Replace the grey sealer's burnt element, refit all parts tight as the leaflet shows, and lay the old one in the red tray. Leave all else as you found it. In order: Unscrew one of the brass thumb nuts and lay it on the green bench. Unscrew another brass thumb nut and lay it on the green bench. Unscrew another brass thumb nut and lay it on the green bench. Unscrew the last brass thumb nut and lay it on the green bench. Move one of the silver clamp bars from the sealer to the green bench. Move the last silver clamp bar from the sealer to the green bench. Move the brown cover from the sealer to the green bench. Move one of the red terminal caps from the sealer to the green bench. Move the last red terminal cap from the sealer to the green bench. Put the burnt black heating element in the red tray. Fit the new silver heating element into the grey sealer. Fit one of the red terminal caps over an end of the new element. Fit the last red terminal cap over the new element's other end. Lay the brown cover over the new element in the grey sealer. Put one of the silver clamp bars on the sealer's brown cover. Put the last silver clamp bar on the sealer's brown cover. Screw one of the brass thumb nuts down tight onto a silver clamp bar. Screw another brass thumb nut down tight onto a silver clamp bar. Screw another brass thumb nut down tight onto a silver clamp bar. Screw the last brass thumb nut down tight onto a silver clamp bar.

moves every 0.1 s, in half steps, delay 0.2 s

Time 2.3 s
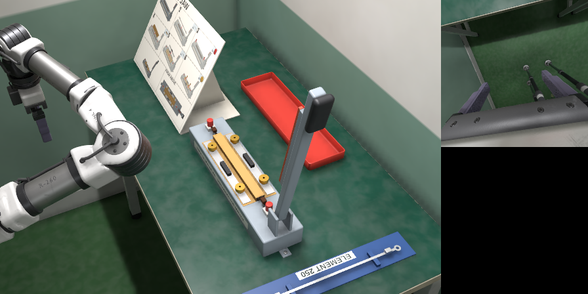C543 R387710495501600500544499410110e449674435

hold
R500494500
R500480500e500482500
R500464500e500464500
R500452500e500452500
R500452500e500452500
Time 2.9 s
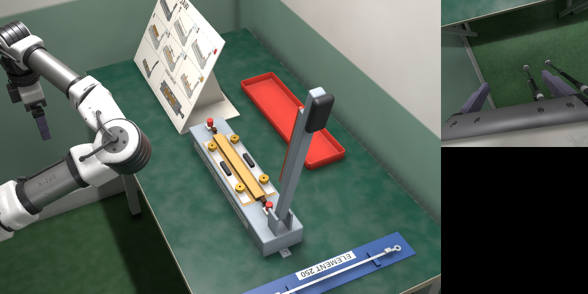C543 R387707495501600500544499410110e449673435

R500458500e500456500
R500472500e502468499
hold
hold
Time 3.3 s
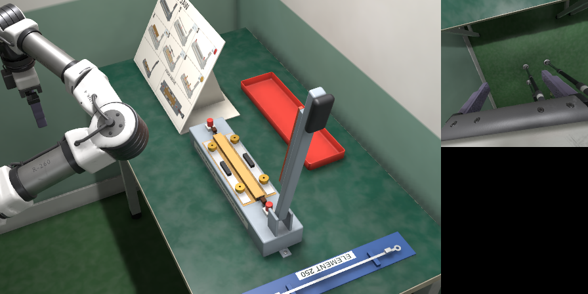C543 R387698495501600500544499410110e449663435

R500502500
hold
hold
B501501500
B504504498
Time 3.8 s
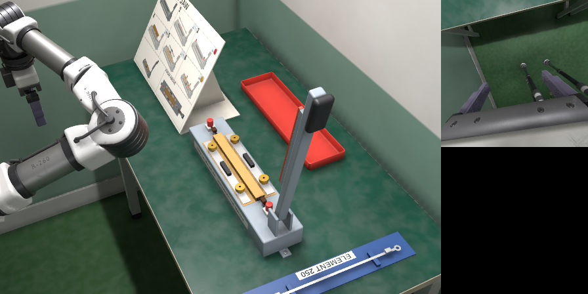C543 R387697495501600500544499410110e449661435

B508509496
B513515494
B517521493
B522526491
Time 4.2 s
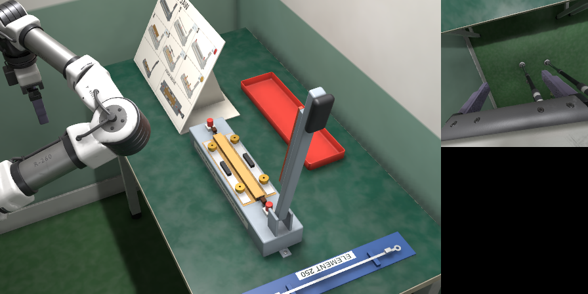C543 R389697497501600500543499410110e450661436

B526530489
B529533487
B532537486
B535540485
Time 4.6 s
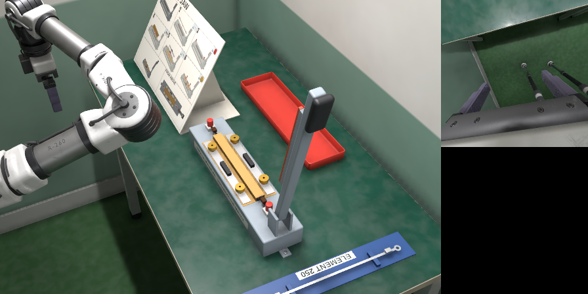C543 R395697509501600500541499409110e455661445

B537542484
B538544483
B539545483
B539545483
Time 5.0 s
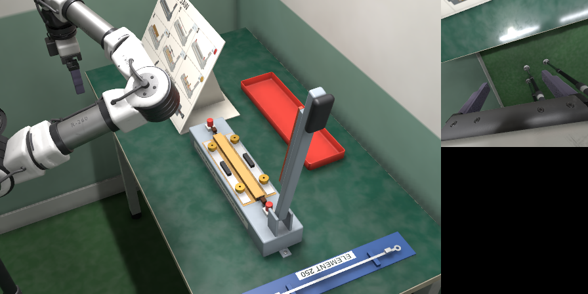C543 R407697526501600500537499407110e463661459

B539544483
B538543483
B537542484
B534540485
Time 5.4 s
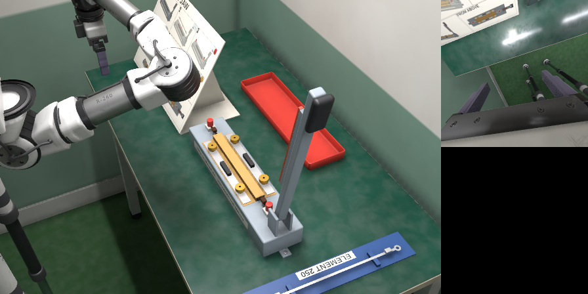C543 R420697545501600499532499405110e473661475

B532537486
B528533488
B525528489
B521524491
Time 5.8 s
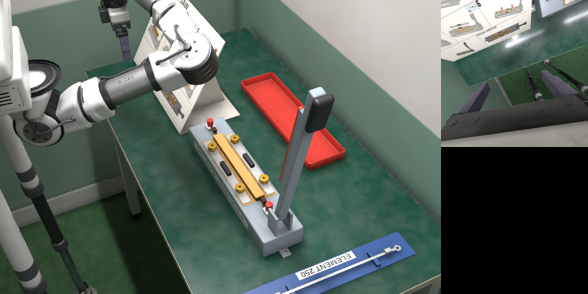C543 R432697561501600499528499404110e482661489

B517519492
B512515495
B507509497
hold
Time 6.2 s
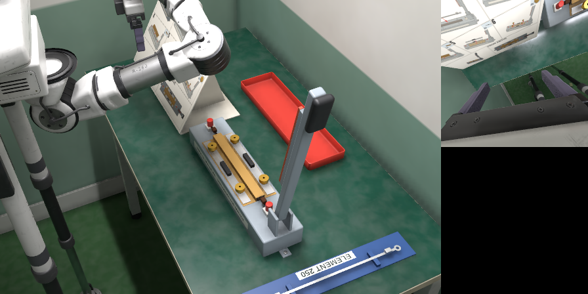C543 R440698569501600499526499403110e489661498

hold
R501500498500502500460
R504502493500516500460
R510506485500534500460
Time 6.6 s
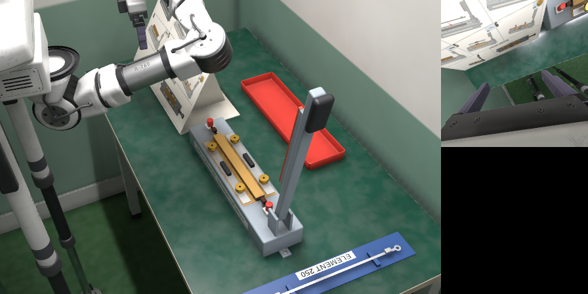C543 R441697571501600499526499403110e490661500

R518510470500564500500
R525514457500588500460
R531516450500604500460
R533516449501608502460
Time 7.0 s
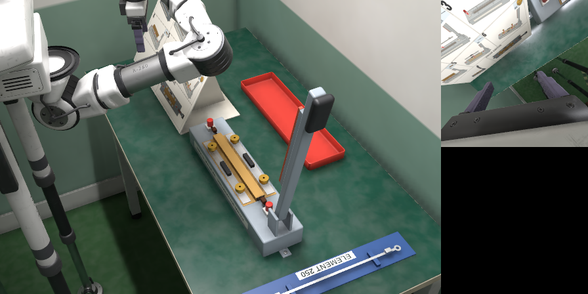C543 R444699566501600499494499400086e490659494

R531516450501610502463
R531516448498612501500e484492421
R533516447498612501500e483500426
R533518447500610500500e486514427
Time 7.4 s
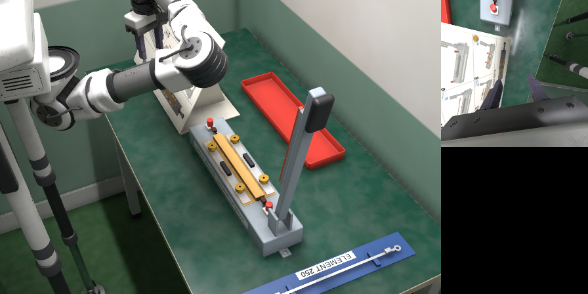C543 R450702556500600500427500432044e487654477

R533518447500610500500e479510427
R531516450500612500500e471498427
R531516450498612501500e474506430
R531516448498610501500e471506433
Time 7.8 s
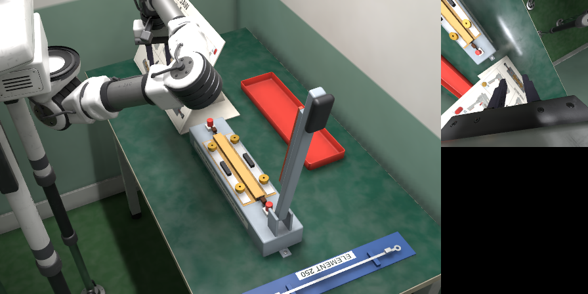C543 R456706545499600500400499503033e483655461

R533518447500610500500e464502433
R533518447500612500500e463506436
R531516448500612500500e460504439
R533518447498610501500e461508444
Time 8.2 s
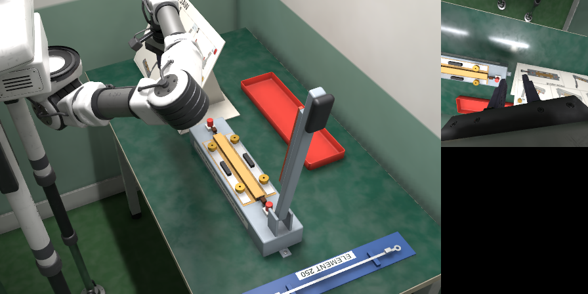C543 R463709535500600500432500573033e477655447

R533518447498610501500e460508447
R533518449500610500500e455498450
R531516450500612500500e455500452
R531516448498612501500e460508455
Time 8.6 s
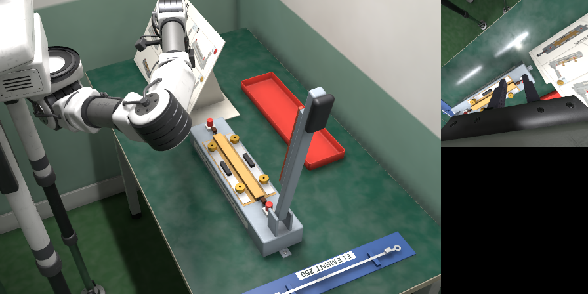C543 R469713524500600500503500600033e469657435

R533518447499610502500e456498461
R533518447500610500500e447480465
R531516450500608500500
R528516453500602500500
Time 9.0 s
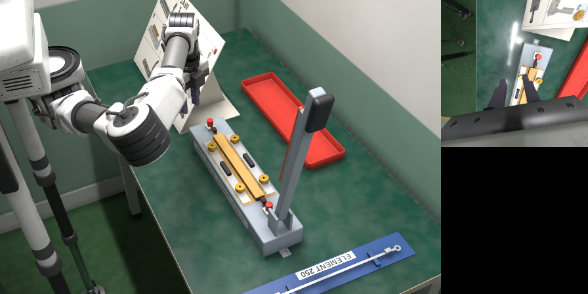C543 R476717513499600500573500569033e460658426

R523514464498580501500
R512512478498554501500
R506506492500528500500
hold
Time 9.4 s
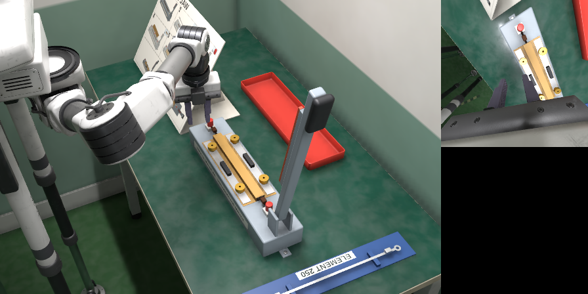C543 R481720505500600500599500512033e450652421

R500500500
hold
hold
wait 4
R507506504
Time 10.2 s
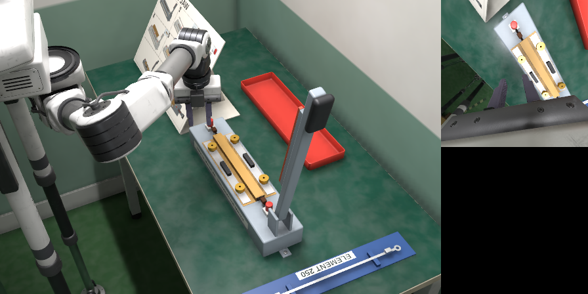C543 R481720504500600500600500504033e448650421

R517514508500502500500
R532528516500506500500
R544540523500508500500e546518524
R558552529500510500500e559524533
R566560533500512500500e565528540
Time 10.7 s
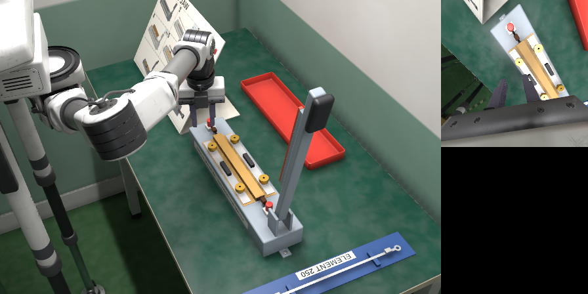C543 R484723506500600500600500502033e452651423

R563556532500512500500e559526539
R553548527500510500500e547526534
R538534518499508498500e532518524
R524520512
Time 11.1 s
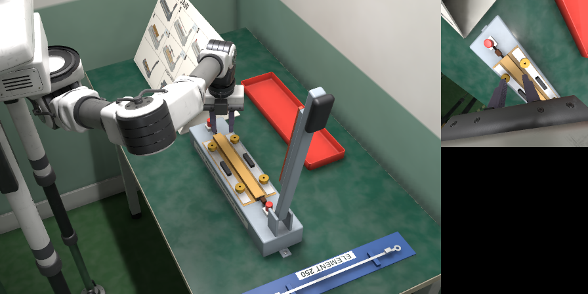C543 R496734512499600500600501494033e464656431

R510508506
hold
hold
R500500500
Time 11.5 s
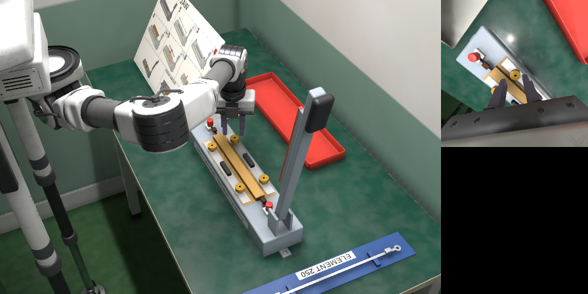C543 R502739515500600500600500491033e469659435

hold
hold
hold
R501500502
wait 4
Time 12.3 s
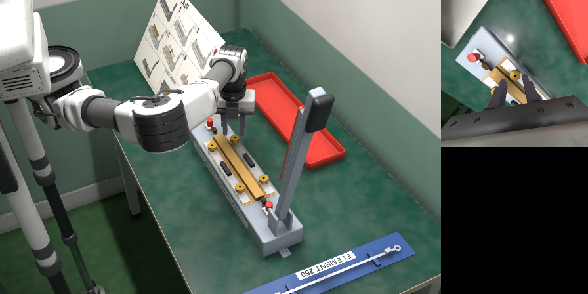C543 R502739515500600500600500491033e469659435

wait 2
R501504502
R502512501
R503522503
R503530503
R503526503
R502518501
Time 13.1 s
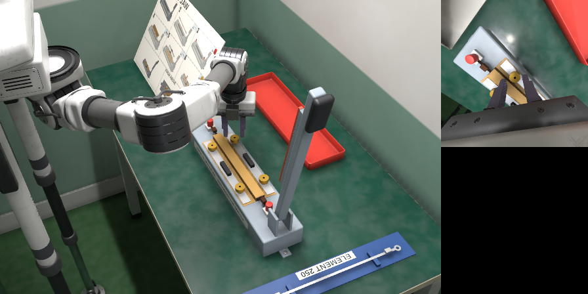C543 R503741515500600500600500491033e470660435

R500508500
R500504500
hold
R500502500500502500484
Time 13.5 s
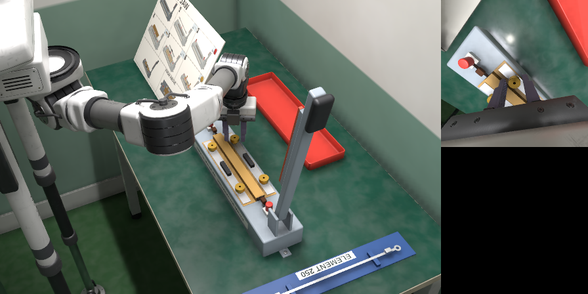C543 R503745516500600500600500491033e471662436

hold
R500502500500500500500
hold
hold
hold
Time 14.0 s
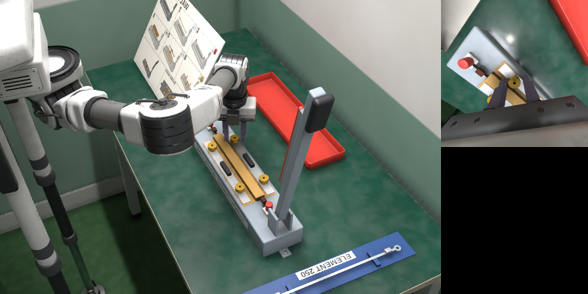C543 R503745516500600500600500490033e471662436

hold
hold
R500502500500454500500
R500502500500408500500
R500502500500382500500
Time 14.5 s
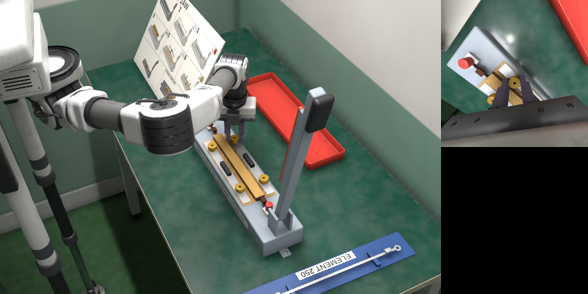C543 R503745516500600500600500492023e471662436

R502502499500380500500
R502502499499378498500
R502502501499378498500e502526493
R502502501501380498500
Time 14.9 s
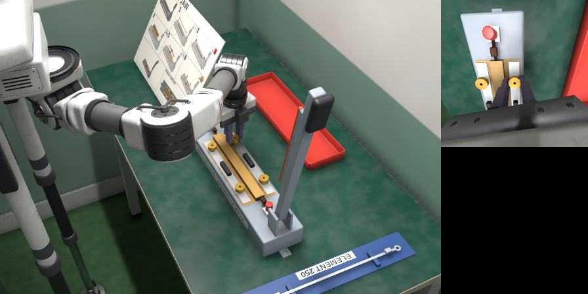C543 R503745516500600500575500566023e472665435

R502502501502380499500
R502502501502380499500
R503502503502378499500
R503502503502378499500
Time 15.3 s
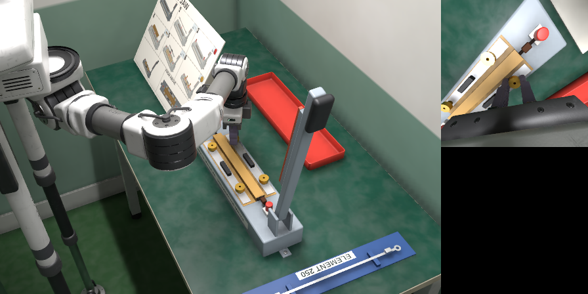C543 R503745516499600500501500600023e472670434

R503502503502380499500
R503502503502380499500
R503502503502380499500
R502502506502378499500
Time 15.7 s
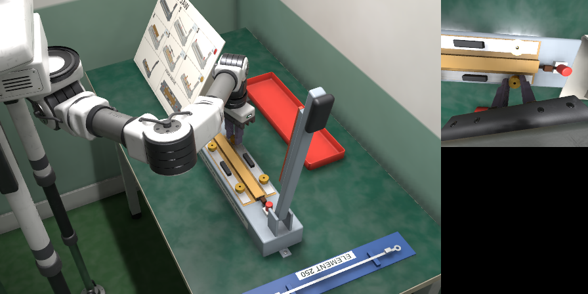C543 R503745515500600499427500568023e472672433

R502502506502378499500
R502502506502380499500e501520496
R502502506502380499500
R500502506502378499500
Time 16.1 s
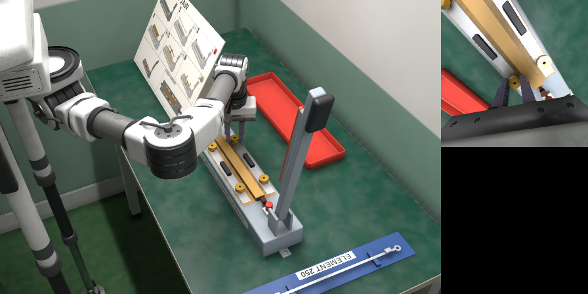C543 R503745515500600499400500491023e472674433

R499502504502378499500
R499502504502380501500
R497502505502380501500
R497502505502378501500
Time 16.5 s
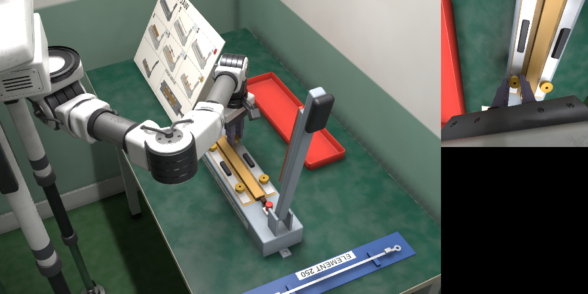C543 R503745515500600499440500420023e472677432

R497502505500378500500
R497502503500380500500
R497502503501380502500e502518499
R497502503501378502500
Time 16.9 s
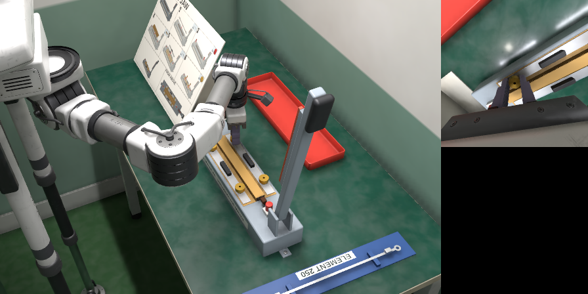C543 R503745516501600500519500402023e472678432

R499502502500384500510
R498502501500420500506
R498502501500458500500
hold
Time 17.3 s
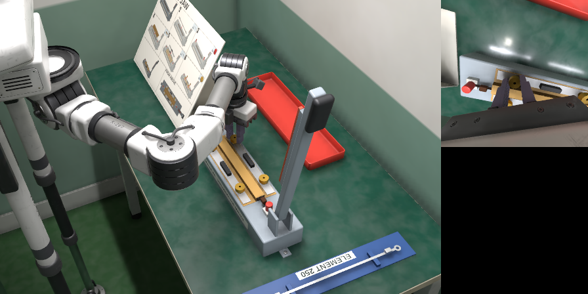C543 R503745516500600500584500445023e472681432

hold
R500500500500498500500
hold
hold
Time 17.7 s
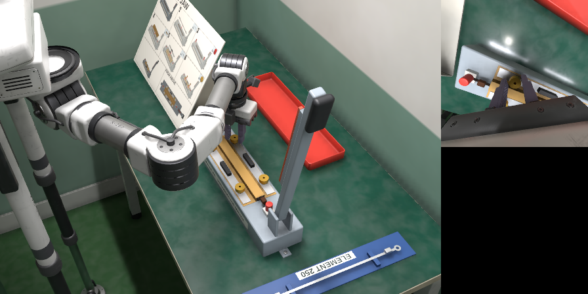C543 R503745516500600500589500454029e472681432

hold
R500500500500546500500
R500500500501594502500
R500500500501618502500
R500500500500618500500
